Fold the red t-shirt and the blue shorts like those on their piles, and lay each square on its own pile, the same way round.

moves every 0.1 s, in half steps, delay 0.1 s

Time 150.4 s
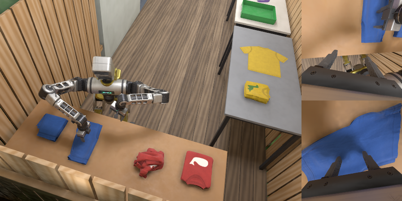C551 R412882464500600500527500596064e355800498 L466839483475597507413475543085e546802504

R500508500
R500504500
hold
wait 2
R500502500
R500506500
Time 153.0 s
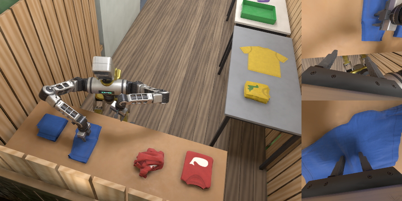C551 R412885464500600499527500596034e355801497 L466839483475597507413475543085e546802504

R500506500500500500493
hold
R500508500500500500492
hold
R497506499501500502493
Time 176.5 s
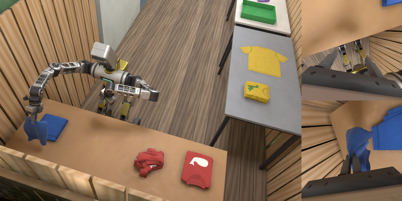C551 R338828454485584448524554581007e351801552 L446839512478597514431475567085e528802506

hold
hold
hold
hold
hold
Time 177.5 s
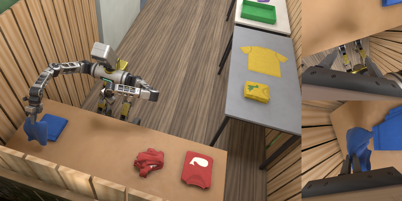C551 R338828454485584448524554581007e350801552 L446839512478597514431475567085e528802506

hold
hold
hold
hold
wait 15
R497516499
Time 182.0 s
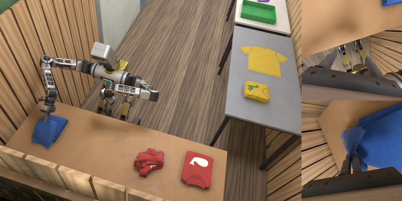C551 R342861479481575437521566572007e327810580 L446839512478597514431474567085e528802506

R510518529497500502500
R510518529497500502500
R508520530
R508520530497500499500
R510520529
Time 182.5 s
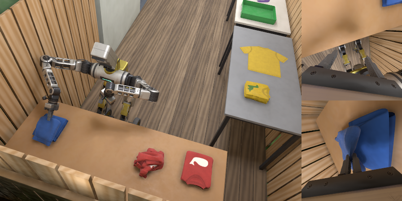C551 R345866488481573434521569570007e323816588 L446839512478597514431474567085e528803507

R509520527497500502500
R506512518
hold
hold
hold
hold
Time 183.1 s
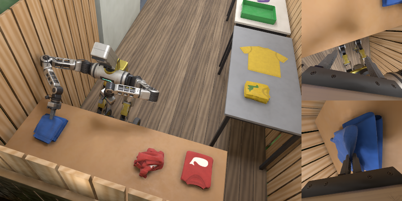C551 R346869492480572433520570569007e322818591 L446839512478597514431475567085e528803507

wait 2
Re501490502
Re505476501
R500500500e511464498
Re513460499
R500500500e517458497
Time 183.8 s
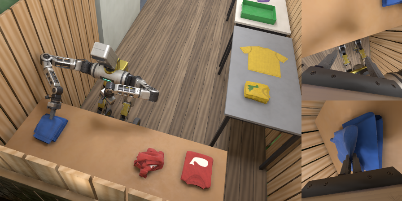C551 R346869492480572433520570569007e323813590 L446839512478597514431475567085e528802506

Re519456496
Re519460496
hold
hold
hold
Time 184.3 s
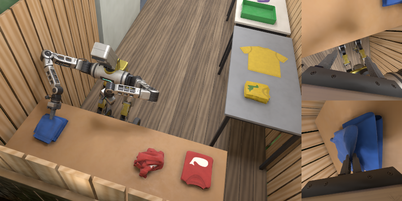C551 R346869492480572433520570569007e328804589 L446839512478597514431475567085e528803507

R502502508503500498500
R505506513508500498500
R506508515510500497500e495508503
R508508514510498497500e491514505
R507510517510498497500e493514504
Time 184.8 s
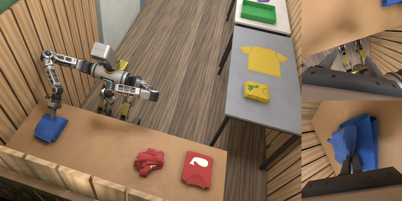C551 R347871495482576438521565573007e327805590 L446839512478597514431475567085e528802507

R507508517510500497500e495510503
R505510516510500497500e495510503
R505510516510500497500e496510500
R505512516511500496500e496510500
R504512514511500496500e496510500
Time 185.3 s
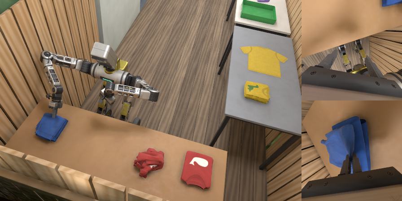C551 R349873499484581444523558578007e326807591 L446839512478597514431475567085e528802506

R501508509
hold
hold
hold
R503498501503500501510
R503496501503500501526e498506497
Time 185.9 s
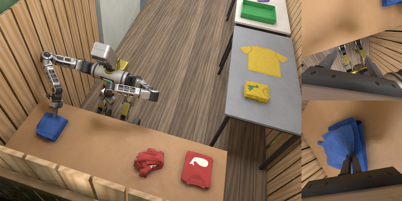C551 R349874500485584448524554581007e325809591 L446839512478597514431474567085e528802506

R501494502503500501500e496512500
R499494503503500498517e497510499
R501492502503500498500e497508499
R501490502504500500506e497506499
R499488503506500499500e499504498
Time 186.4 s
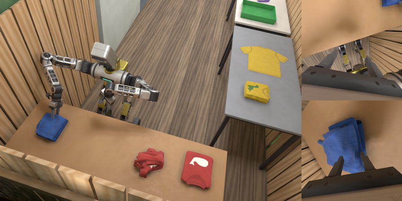C551 R349872501486586450524552582056e324811590 L446839512478597514431475567085e528802507

R501486502506500499507e500502496
R501482502508500498500e501500495
R502480503510500497506e501498495
R502476503510500497500
R501474502510500497500
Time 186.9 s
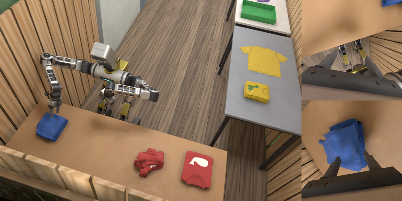C551 R350867501488590458525544586069e325811589 L446839512478597514431475567085e528802506

R501470497512500497500
R502468496514500496500
R505462493516500495500
R507456489516500495500
R512450484518500494500
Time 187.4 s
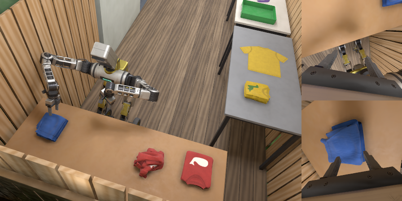C551 R350857500491595470526531591069e328805583 L446839512478597514431475567085e528802506

R512446481518500494500
R511444480516500495500
R511446480514500496500
R508464486511500498500
hold
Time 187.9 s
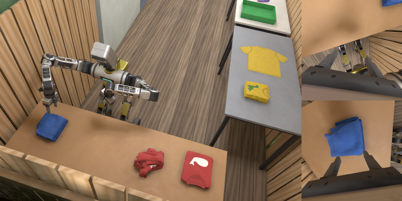C551 R353844495495598483527518595069e335800574 L446839512478597514431475567085e528802506

hold
hold
hold
B500500504
B500500510
B500500517
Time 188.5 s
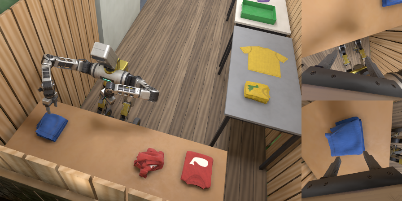C551 R354844494495599484526517595069e336799571 L446839512478597514430475567085e529802508

B500500523
B500500530
R502500499 L502500499 B500500537
B500500544
B500500550
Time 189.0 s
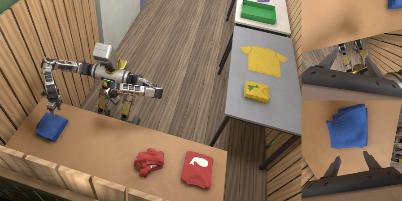C551 R364844486496599483518517597069e339799561 L454839512477597512424475560085e536802515

B500500555
B500500560
R502500499 B500500565
L501500502 B500500569
B500500573
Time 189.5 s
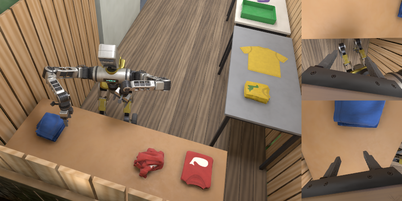C551 R389844470500599483497517598069e349799538 L472839514475597507413474543085e552802535

B500500576
B500500579
B500500582
B500500583
B500500584
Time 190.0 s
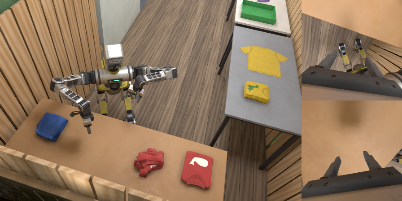C551 R428844458505599484469517593069e370799512 L495839524474597499405474516085e565803567

B500500585
B500500585
B500500585
B500500583
B500500581
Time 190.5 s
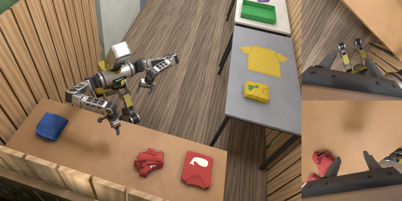C551 R473844458510599486441517579069e400799491 L515839542476597491404474485085e568803605

B500500579
B500500577
B500500573
B500500569
B500500564
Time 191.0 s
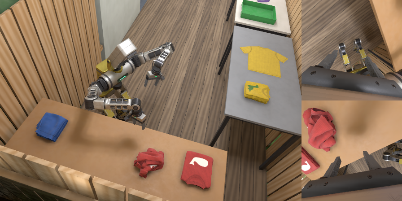C551 R512844471513599489420517558069e433799481 L527839563479597484413474458085e560803639

B500500559
B500500554
B500500549
B500500543
R499500498 B500500536
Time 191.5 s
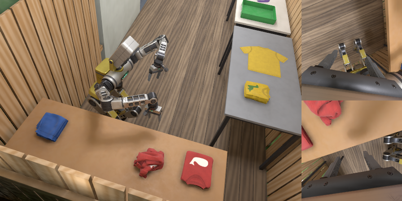C551 R537844487515599493410517539069e458799480 L532839581483597480424474440085e548803662

B500500530
L501500497 B500500523
B500500516
R497500499 B500500509
B502500503
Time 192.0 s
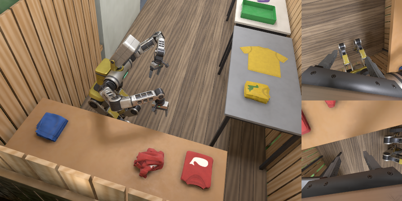C551 R548844497516599494406517530069e470799481 L534839589485597479431474433085e541802671

R499500498 B510500500
B522500500
B535500500
B547500500
B555500499
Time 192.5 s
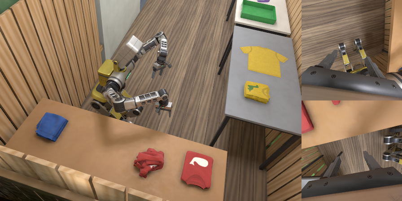C551 R558844493516598494406517529069e483799476 L544839586485597479431475432085e554802667

B561500499
B563500500
B563500500
B560500500
B554500499
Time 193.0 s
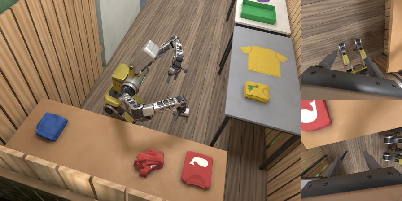C551 R589844482516599494406517529069e514799465 L575839574485597479431475432085e585802655

B546500499
B535500500
B522500500
B509500500
B502500497
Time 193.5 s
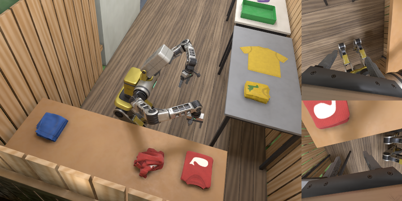C551 R608844475516599494406517530069e530799459 L594839567485597479431474432085e601802649

B500500491
B502500484
B504499477
R499500498 L499500498 B505499470
B506500463
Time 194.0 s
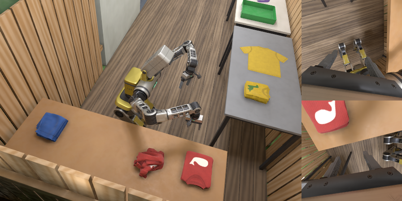C551 R603844469516599493408517535069e523799457 L594839562484597479427474436085e607802642

B507500457
B508500451
B508500445
R499500498500502500500 B509500440
B509499435
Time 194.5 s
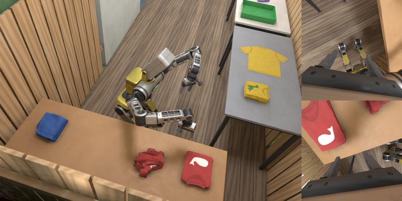C551 R586844452514599491416517551069e504799455 L594839546481597483417475450085e622802621

B510499431
L499500498 B511499427
B511499424
R500500500 B511499421
R498500501 B512499418
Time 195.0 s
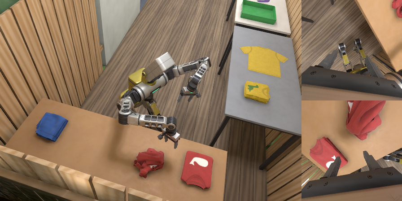C551 R555844433511599487433517572069e477799458 L588839521477597489407474474085e635802585

B512499416
B512499416
B512499416
B513499415
B513499416
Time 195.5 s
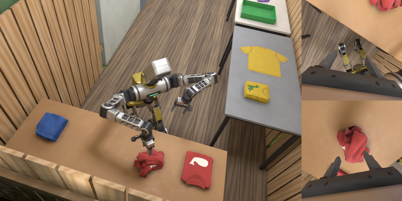C551 R519844423507599484456517588069e453799468 L576839498474597496403475502085e639802550

B512500417
B511500419
B511499422
B511499425
B511499429
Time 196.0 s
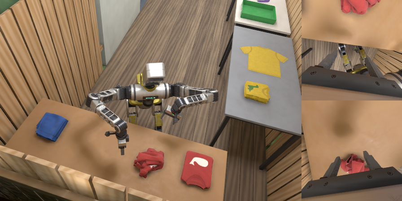C551 R479844424502599483485517597069e430799487 L555839479474597504408474531085e632802509

B510499433
B509499437
B508500442
B508500447
B507500453
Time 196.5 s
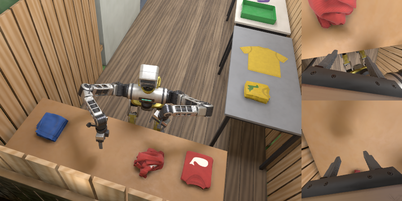C551 R447844434498599483509517598069e415799507 L535839468476597510419475553085e616802478

B506500459
R502500499 B505500466
L503500501 B504500473
L502500499 B503500480
B502500486
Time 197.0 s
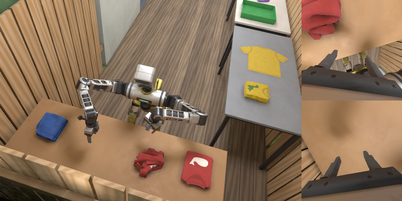C551 R431844443495599483523517596069e410799520 L522839464478597513427475564085e604802463

R502500499500498500500
hold
R502498499500500500500
hold
hold
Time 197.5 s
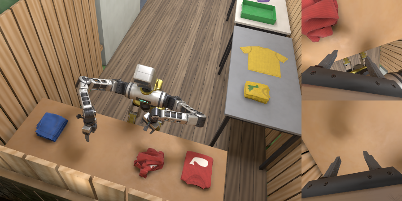C551 R429844445495599484525517595069e409799522 L520839463478597514429475566085e602802460

R520502491498486504500 L511500487499498498500
R540504482495470507500 L522502474497494499500
R549504477495464507500 L526502469497494499500
R547502478495466507500 L526502469497494499500
R545504479493466508500 L525502467496494498500
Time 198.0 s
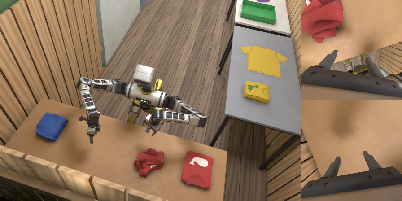C551 R436844441495598479505521598069e412799517 L525839458478597511427476564085e606805461

R547504478493464508500 L526502469499492498500
R547504478495464507500 L524502470499494498500
R547504478495466507500 L526502469496494498500
R547504478493466508500e520494479 L526502469496494498500
R547504478493466508500e520494482 L526500469496494498500
